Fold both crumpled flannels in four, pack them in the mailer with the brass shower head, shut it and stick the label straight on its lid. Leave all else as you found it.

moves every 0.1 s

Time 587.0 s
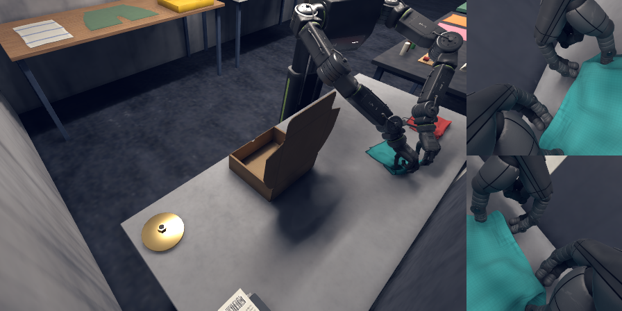C546 R673690422507599485577485438031t512518604i520561605m505561605r492534555l482533550e593613474 L696690434508598484499516599030t513482604i520439605m506439605r492466555l482467550e722609520

R484463512502498501500t500499500i500501500m500501500 L500463518503502501500i500499500m500499500
R476462514504495502500 L504462527505505502500t500501500
R468462516506493504500t500498500i500502500m500502500 L508462534507507503500t500502500i500499500m500498500
R463462517508491504500i500501500e466452493 L511462539508508503500i500499500e527461526
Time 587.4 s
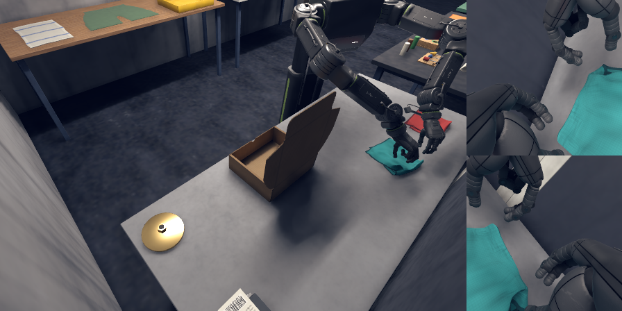C546 R666678426506599488580488441033t512517604i520562606m505562605r492534555l482533550e583603470 L696678441506599488503512599032t513483604i520438605m506438605r492466555l482467550e729598524

R460462518508491505500t500498500i500501500m500502500 L512462541509509503500t500502500i500498500m500498500
R459462517509491505500i500501500 L512462542509509503500e528474535
R460464517508491505500 L512464540509509503500e525479535
R471474513 L508474530507507503500
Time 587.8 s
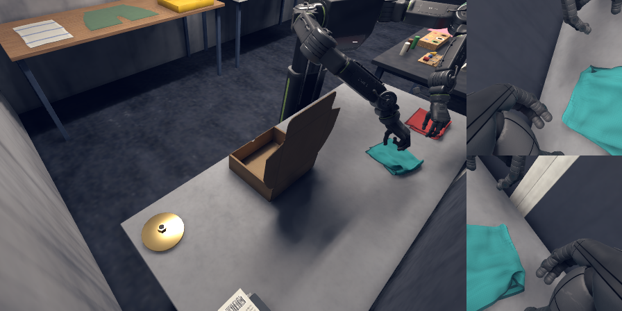C546 R654667431502600496586496448036t512515604i520563606m505564605r492534555l482533550e571588469 L700667454502600496512503599036t513485604i520436605m506436605r492466555l482467550e738588535

R484485508504496502500
R494494504
L500499502
hold
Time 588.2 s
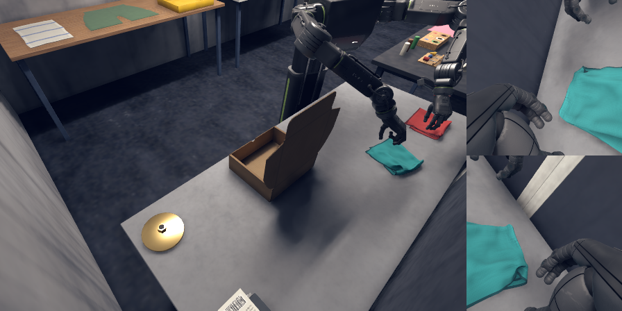C546 R650663433500600500587500451036t512515604i520564606m505564605r492534555l482533550e567586470 L701663458500600500516500599036t513485604i520436605m506436605r492466555l482467550e740586539

hold
R514511496500504500500 L496510487500496500500
R528522490500508500500 L491522472500492500500
R542533485500512500500e556525498 L488532459500488500500
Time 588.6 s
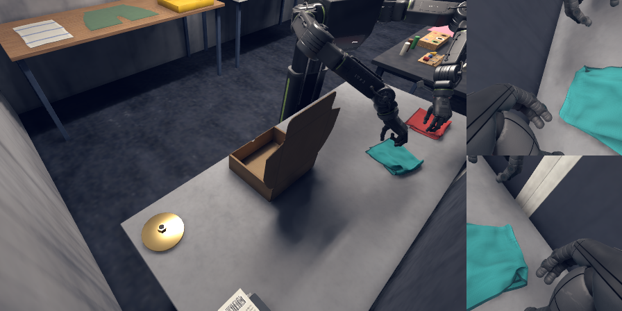C546 R653665432500600500586500449036t512515604i520564606m505564605r492534555l482533550e571588470 L700665455500600500512500599036t513485604i520436605m506436605r492466555l482467550e738588536

R546536483500513500500 L486536454500487500500
R545537484499513500500e558540506 L486537456499487499500
R541536486499512499500e552546511 L486537461499488499500
R530538491499509499500 L489537472499490499500
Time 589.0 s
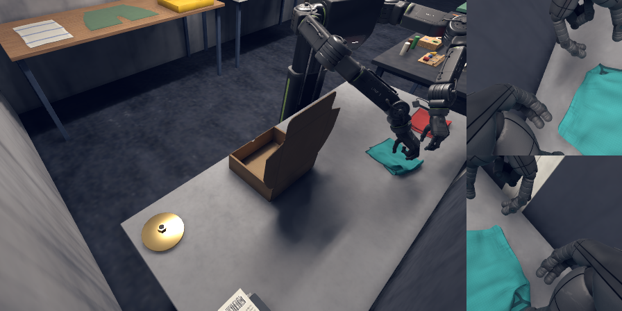C546 R667677426499600501578501437036t512515604i520564606m505564605r492534555l482533550e589599471 L697678440500600501499499600036t513485604i520436605m506436605r492466555l482467550e727597523

R519539494499506499500 L492538482
R510539498 L496538491499496500500
R504535500 L498535497
R501529501 L499529500
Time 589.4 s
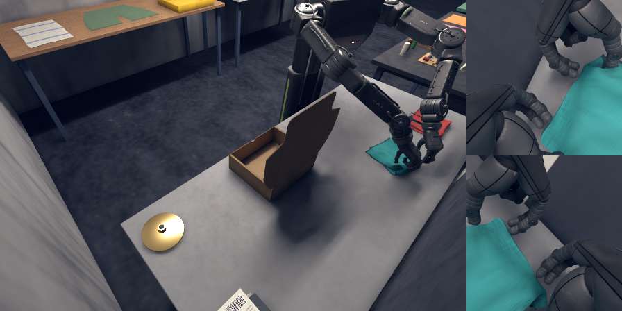C546 R673690424500600501575500433036t512515604i520564606m505564605r492534555l482533550e598611475 L695690435500600501493499600036t513485604i520436605m506436605r492466555l482467550e720607518

R499522502 L499522501e489515496
R498513502 L499514501
R498506502
hold
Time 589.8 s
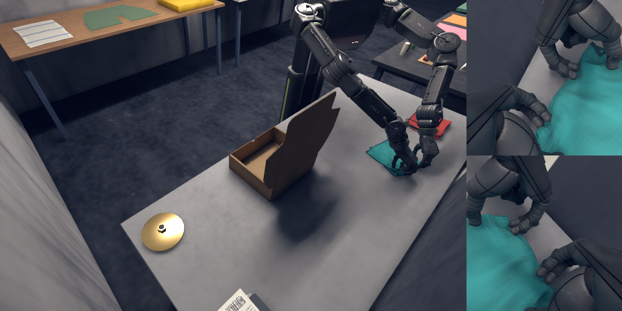C546 R673695425500600500575500433036t512515604i520564606m505564605r492534555l482533550e600616477 L695695435500600500493500600036t512485604i520436605m506436605r492466555l482467550e718610517

R499502501
hold
hold
hold
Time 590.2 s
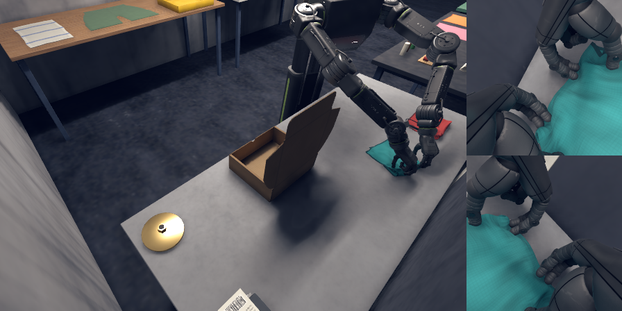C546 R673695425500600500575500433036t512515604i520564606m505564605r492534555l482533550e601616477 L695695435500600500493500600036t512485604i520436605m506436605r492466555l482467550e718610517

Rt500505500i500494500m500495500 Lt500495500i500505500m500505500
hold
Ri500494500m500495500 Lt500495500
Rt501504500i500494500m500495500 Lt500495500i500505500m500505500
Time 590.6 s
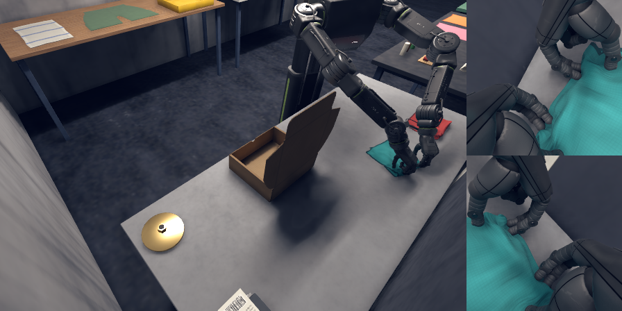C546 R673695425500600500575500433029t512518604i520559606m505559605r492534555l482533550e601616477 L695695435500600500493500600030t512482604i520440605m506440605r492466555l482467550e718610517

Rt501504500i499493500m500495500
Rt501505500i499493500m500494500 Lt500495500i500505500m499505500
Ri499492499m500494500 Lt500495500i500505500m499505500
Rt500505500i500491499m500494499 Lt500494500i499505500m500506500
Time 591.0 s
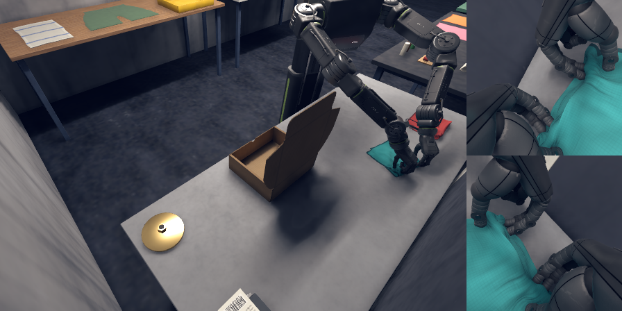C546 R673695425500600500575500433020t512520605i520551606m506553606r492534555l482533550e601616477 L695695435500600500493500600021t512479605i520445605m505444606r492466555l482467550e718610517

Rt500506500i500492499m500494499 Lt500494500i499506500m500506500
Rt500506500i500493500m500494500 Lt500494500i500506500m500506500
Rt500507500i499493499m500495500 Lt501493499i500506499m500507499
Rt500508499i499492498m500494499 Lt501492499i500507499m500507499
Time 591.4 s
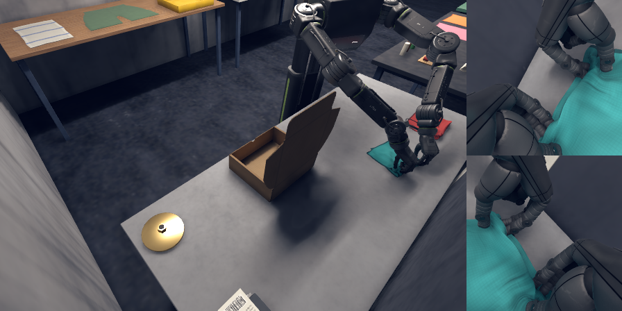C546 R673695425500600500575500433011t512522605i521545606m506547606r492534555l482533550e601616477 L695695435500600500493500600012t512475605i520451606m506449606r492466555l482467550e718610517

Rt500507499i499492498m500493499 Lt500492499i499506499m500507499
Rt500503499m499494499 Lt500498500i499506500m499502499
Rm499494500 Li499506500
Rt501507499i499498499m499498499 Lt500499499i499507499
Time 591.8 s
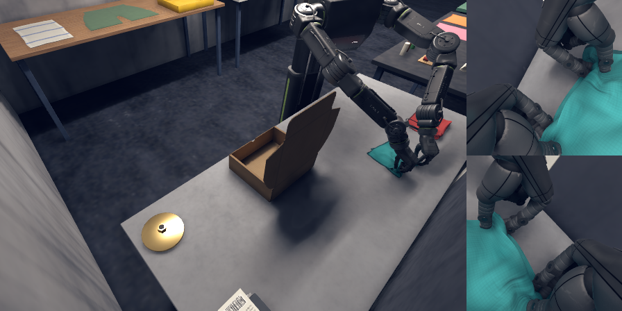C546 R673695425501600500575500433006t512523605i521541605m505542606r492534555l482533550e601616477 L695695435500600500493500600009t513474605i521454607m505450606r492466555l482467550e718610517

Rt501513497i498496498m500496497r500500499l500500499 Lt500496499i499507498m500502499
Rt502519495i497493497m499494496r500500497l501500498 Lt501490498m500505498
Rt502519494i497492497m499493496 Lt501484496i498508497m500507497r500500498l500500498
Rr500500498l501500498 Lt502481494i497509496m499509496l501500498
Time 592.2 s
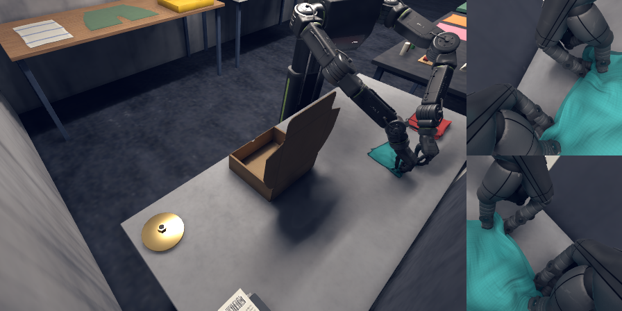C546 R673695425501600500575500433003t512527605i520542605m504543605r492534553l483533548e601616477 L695695435500600500493500600006t513472605i521456606m506451606r492466554l482467549e718610517

Rm500492496r500500498l500500498 Lt501482494i497510496m499509496r500500497
Ri497491496r500500498l500500498 Lm499509496l501500498
R497497503r500500498l500500498 L499497504r500500498
R496487507t502518494r500500498 L498488509r500500498l500500498
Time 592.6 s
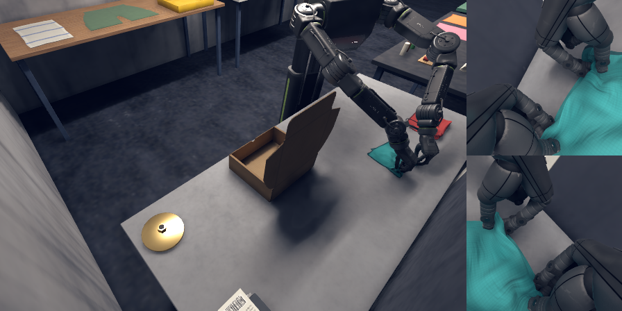C546 R673695425500600500575500433003t512527605i520541605m506543606r492534550l482533545e601616477 L695695436500600500493500600004t513471605i522456606m505452606r492466552l483467547e718610517

R494476511r500500498l500501498e482478487 L497477513r500500498l500500498
R493467515e477472486 L496468516r500500498
R489461520r499501498 L492462519t501483494r500500498l500500498
R485457524l500501499 L488457522r500499498l500499498
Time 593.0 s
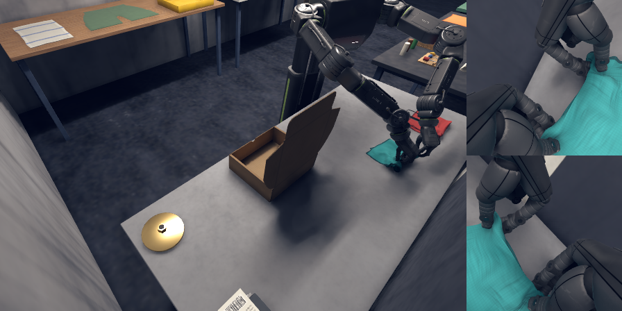C546 R671685429500600500574499433003t512527605i520541605m506543606r492534548l482534544e594608473 L693685440500600500492500600003t513470605i522456606m505453605r492466549l482467544e723604520

R481453527 L484454524e516470510
R478449529r500501499 L480450527
R476447531l500501499 L478448529r499499499l500499499
R475446533r500501499 L477447530
